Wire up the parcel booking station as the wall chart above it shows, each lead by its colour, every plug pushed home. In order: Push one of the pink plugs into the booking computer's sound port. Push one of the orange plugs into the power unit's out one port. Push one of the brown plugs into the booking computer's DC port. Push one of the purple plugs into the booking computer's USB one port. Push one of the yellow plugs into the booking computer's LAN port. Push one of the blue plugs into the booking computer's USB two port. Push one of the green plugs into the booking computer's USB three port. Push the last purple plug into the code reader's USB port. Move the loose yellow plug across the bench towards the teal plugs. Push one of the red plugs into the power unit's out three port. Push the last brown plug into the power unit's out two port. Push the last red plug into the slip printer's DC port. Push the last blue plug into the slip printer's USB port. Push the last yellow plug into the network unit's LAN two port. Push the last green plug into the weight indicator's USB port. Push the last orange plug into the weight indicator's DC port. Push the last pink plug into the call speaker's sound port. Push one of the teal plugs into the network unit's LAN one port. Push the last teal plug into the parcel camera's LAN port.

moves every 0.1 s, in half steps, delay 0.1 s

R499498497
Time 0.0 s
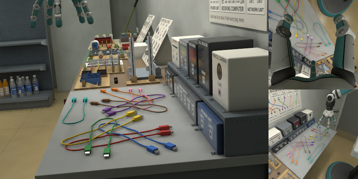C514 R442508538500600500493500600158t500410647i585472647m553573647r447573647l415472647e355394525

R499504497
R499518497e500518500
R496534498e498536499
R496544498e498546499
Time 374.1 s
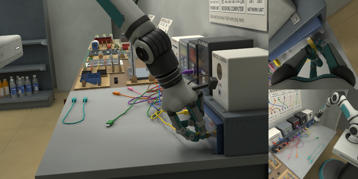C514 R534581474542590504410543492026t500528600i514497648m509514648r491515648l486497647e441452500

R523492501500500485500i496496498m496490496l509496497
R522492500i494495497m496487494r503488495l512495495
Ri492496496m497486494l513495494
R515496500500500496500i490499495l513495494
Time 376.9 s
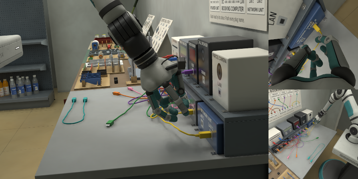C514 R525567482552585505416551519045t500528600i523492647m519526648r481526648l477492648e432435505

hold
R491496511504506500500
R473488545515526500500
R456480577524544499500
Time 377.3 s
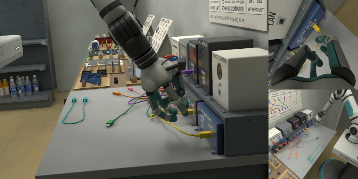C514 R524567483552585505417550524046t500528600i523493647m519526646r481526646l477492647e430433507

R447478593529552499500
R446480597530554501500
R443478604525556508500
R439476613518560514500
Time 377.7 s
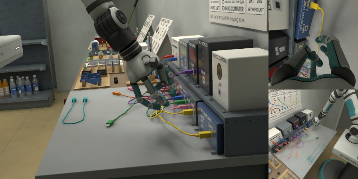C514 R513562503553585502433541562046t500528600i523493647m519526646r481527646l477492647e423423519

R441480608511554515500
R450484592504546512500
R458488578500540511500
R458490576504538512500
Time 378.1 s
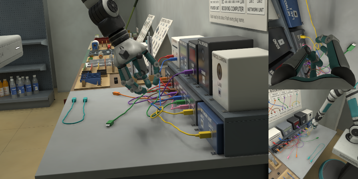C514 R501558524543589489458531585046t500528600i523493647m519526646r481527646l477492647e416417533

R458492578509540515500
R456492582515542517500
R455498583520546521500
R455504585522550526500
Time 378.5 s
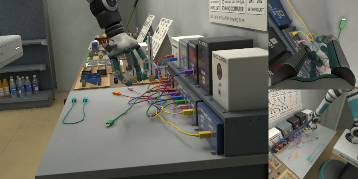C514 R492556541529594484483521596046t500528600i523493647m519526646r481527646l477492647e413416541

R454508587527552530500
R456510588531554534500
R467508564526540526500
R486502529514518512500
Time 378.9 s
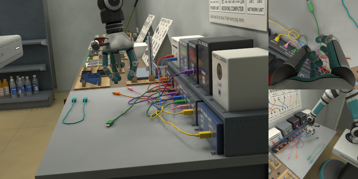C514 R481558559503600496519504598046t500528600i523493647m519526646r481527646l477492647e416418545

hold
hold
hold
hold
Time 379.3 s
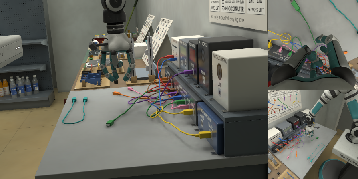C514 R480559561500600499522501597046t500528600i523493647m519526646r481527646l477492647e416418545

hold
R500498496
hold
hold
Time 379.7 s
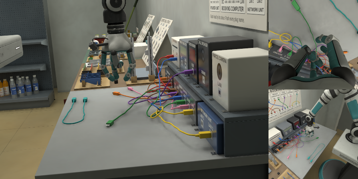C514 R481559561500600499522501597046t500528600i523493647m519526646r481527646l477492647e416418545

hold
B498495500
B493484500
B488470500
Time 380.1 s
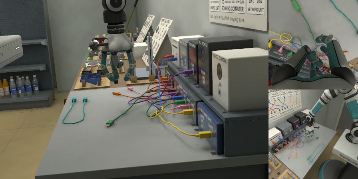C514 R480559560500600499522501598046t500528600i523493647m519526646r481527646l477492647e415418542

B484462499
B484461499
B488469499
B494483500
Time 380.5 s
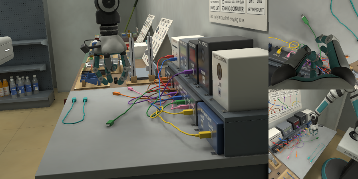C514 R475558543500600500523500597046t500528600i523493647m519526646r481527646l477492647e410418526

hold
hold
hold
R497498497500502500500
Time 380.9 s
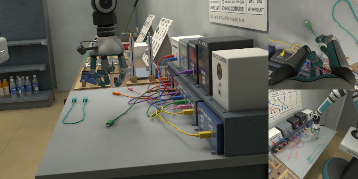C514 R474559542500600499522501597046t500528600i523493647m519526646r481527646l477492647e410418525

hold
hold
hold
hold
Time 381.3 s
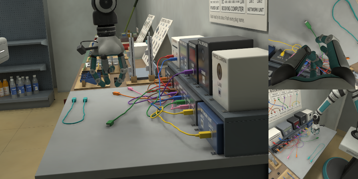C514 R474559541500600499523501597046t500528600i523493647m519526646r481527646l477492647e410418525

hold
R499534497
R501570498
R500580500
R500562500
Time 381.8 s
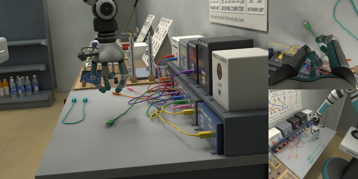C514 R475568541500600499523501597046t500528600i523493647m519526646r481527646l477492647e418424527

R498534499
hold
R499498497
hold
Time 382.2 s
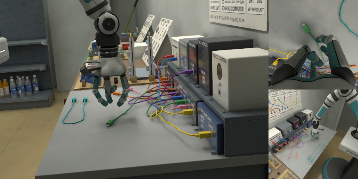C514 R475575542500600499523501597046t500528600i523493647m519526646r481527646l477492647e421427528

hold
hold
Rm496495501r503495501
hold
Rr503495501
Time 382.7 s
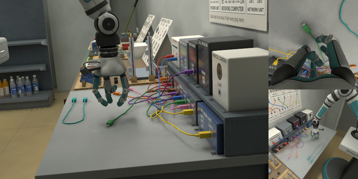C514 R475575542500600499523501597043t500528600i523493647m518524647r482525647l477492647e421427528

Rm496494500r504495500
Rm496495499r504494499
Rm497496499
hold
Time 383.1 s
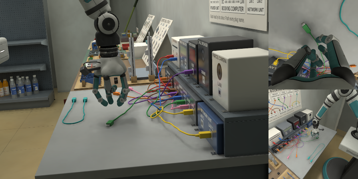C514 R475575542500600499523501597032t500528600i523493647m513518647r487518647l477492647e421427528

Rr501499500
hold
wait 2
R490522472502502501500
R484544450502504501500
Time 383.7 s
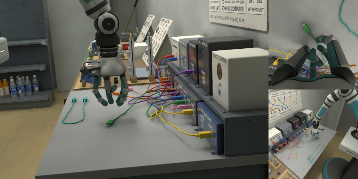C514 R475575541500600499523501597030t500528600i523493647m512517647r488517647l477492647e422427527

R485552457500504500500
R493544480
R496534494
R499522497
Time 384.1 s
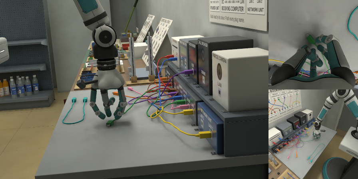C514 R473586534500600500525500597030t500528600i523493647m512517647r488517647l477492647e427433525

hold
hold
R498498499
hold
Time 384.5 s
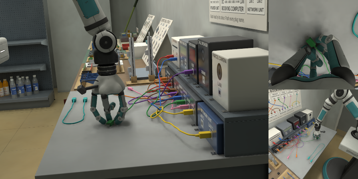C514 R473588534500600500525501597030t500528600i523493647m512517647r488517647l477492647e428434526

hold
hold
hold
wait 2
Ri494502500l506502500
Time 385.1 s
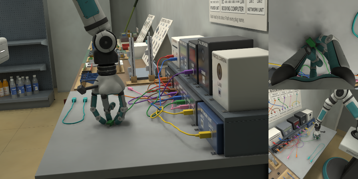C514 R473588534500600499525501597030t500528600i523493647m512517647r488517647l477492647e428434526

hold
Ri494502500l506502500
Ri494502500l506502500
Ri494502500l506502500
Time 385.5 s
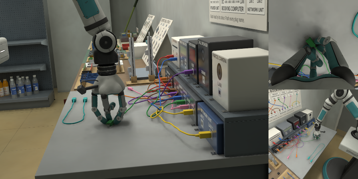C514 R473588534500600499525501597030t500528600i517495647m512517647r488517647l483495647e428434526

Rl505502500
Ri494502499l507502499
Ri492502498l508502498
Ri491501497l510503496
Ri489502495l512503494
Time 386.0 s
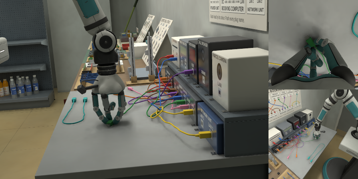C514 R473587534500600499525501597030t500528600i515496649m512517647r488517647l486496649e428433526

Ri488501494l511502494
Rl510501495
R498496499i487500494
R500472500500496500500
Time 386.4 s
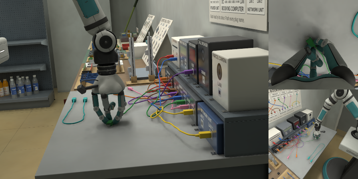C514 R473587534500600499525501597030t500528600i514496648m512517647r488517647l486496649e428433526

R504442506499488497500
R510424513495464496500
R514422519492438493500
R518424525490424492500
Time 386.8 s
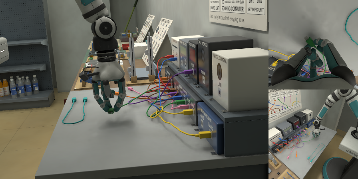C514 R475574537504600497500503600030t500528600i514496648m512517647r488517647l485496649e419425526

R519426527489422491500
R527436535489424491500
R533446541489424491500
R540458551490422492500
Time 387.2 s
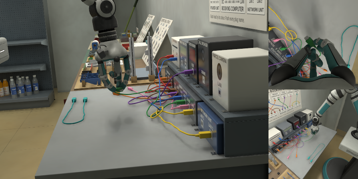C514 R481560544513599493446513583030t500528600i514496648m512517647r488517647l485496649e411419529

R544464557490422492500
R551468562489424489500
R555464567489424489500
R559462573490426492500
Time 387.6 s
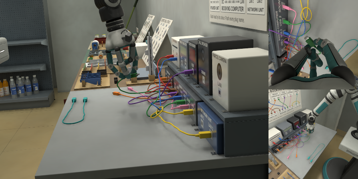C514 R492553558523597496411523540030t500528600i514495648m512517647r488517647l485496649e410420533

R564462578492430493500
R571474587494450493500
R575488591498470495500
R576516589499478497500
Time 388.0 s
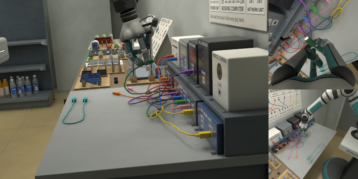C514 R507548577528596501404528503030t500528600i514495648m512517647r488517647l485496649e416427540

R574538578499482497500
R562548549499488497500
R547544521502492496500
R524526503
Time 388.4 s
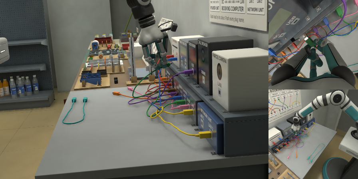C514 R521557589528596502404528492030t500528600i513495648m512517647r488517647l485497649e427441547

hold
hold
hold
hold
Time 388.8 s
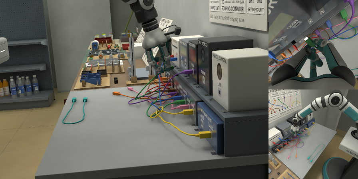C514 R522558589529596503405529492030t500528600i513495648m512517647r488517647l485497649e428442547

hold
R499498497
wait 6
R496496498
hold
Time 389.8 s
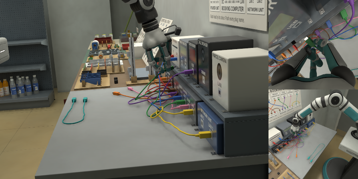C514 R522558589529596503405529492030t500528600i513495648m512517647r488517647l485497649e428442547

hold
hold
R517498500499510497500
R534498501497518497500
